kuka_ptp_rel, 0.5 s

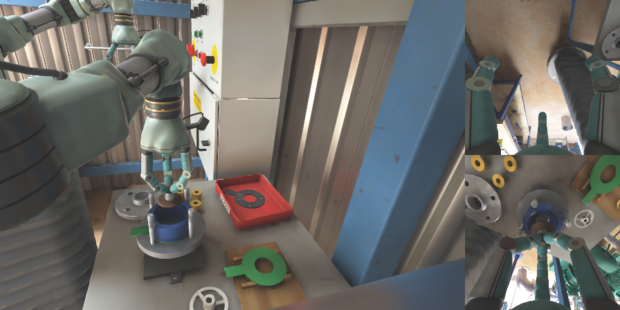R joints 75 74 -69 126 -131 122 -63, 367 -364 183, 0 0 -100, -29 -96 0, 4, tips 0 -10 145, 9 6 145, -9 5 145. L joints 117 46 -96 109 -108 119 -54, 438 220 329, 0 0 -100, 21 -98 0, 142, tips 0 82 147, 71 -41 147, -71 -41 147. Torso joints 379. Base. Camera 235 -782 462, 51 74 -43, 84 -54 5

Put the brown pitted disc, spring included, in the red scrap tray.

R: PTP_REL {A1 4.64, A2 -9.60, A3 -3.43, A4 -15.74, A5 -3.77, A6 2.73, A7 -7.86}
R: GRIP(3.9)
L: PTP_REL {A1 -0.03, A2 -0.04, A3 -0.04, A4 -0.11, A5 -0.01, A6 -0.01, A7 -0.07}
